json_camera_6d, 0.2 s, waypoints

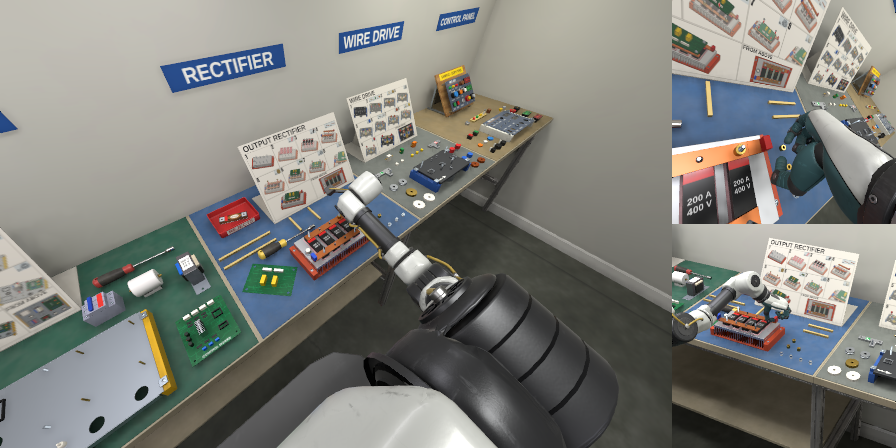R 72 -51 873, 1 65 76, 3 -76 65, 11, tips 18 28 107, 17 65 108, 6 44 74, -10 41 65, -22 39 60. Base. Head -40 48. Camera 699, 0 -67 -74
{"arm": {"position": [0.072, -0.051, 0.873], "rotation": [-1.000, -0.015, 0.024, 0.027, -0.762, 0.647], "gripper": 0.011, "thumb": [0.018, 0.028, 0.107], "index": [0.017, 0.065, 0.108], "middle": [0.006, 0.044, 0.074], "ring": [-0.010, 0.041, 0.065], "little": [-0.022, 0.039, 0.060]}, "base": [0.000, 0.000, 0.000], "head": [-0.696, 0.835]}

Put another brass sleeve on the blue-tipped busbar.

{"arm": {"position": [0.121, -0.054, 0.902], "rotation": [-0.999, -0.035, 0.040, 0.052, -0.766, 0.640], "gripper": 0.011, "thumb": [0.018, 0.028, 0.107], "index": [0.017, 0.065, 0.108], "middle": [0.006, 0.043, 0.074], "ring": [-0.010, 0.040, 0.066], "little": [-0.022, 0.039, 0.059]}, "base": [0.000, 0.000, 0.000], "head": [-0.697, 0.835]}
